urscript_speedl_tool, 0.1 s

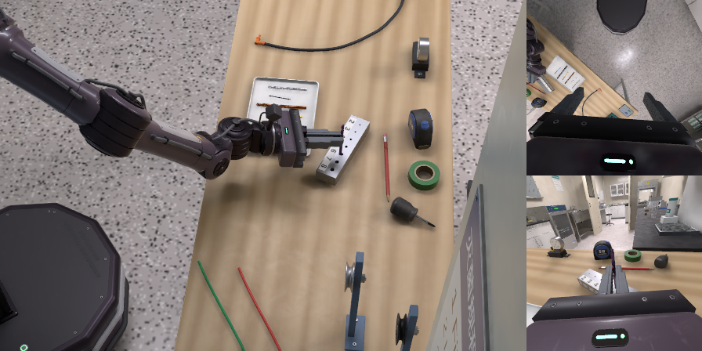R 107 1368 1098, 97 19 12, 12 0 -99, 5. L -254 1021 1418, 0 100 0, -54 0 84, 110. Camera 2295, -2 80 59, 100 3 0

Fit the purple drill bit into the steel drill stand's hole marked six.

speedl(in_tool([-0.009, -0.003, 0.008, 0.00, 0.00, 0.00]), a=5) # right
rq_move(255) # right
speedl(in_tool([0.004, 0.004, -0.002, 0.00, 0.00, 0.00]), a=5) # left
rq_move(0) # left
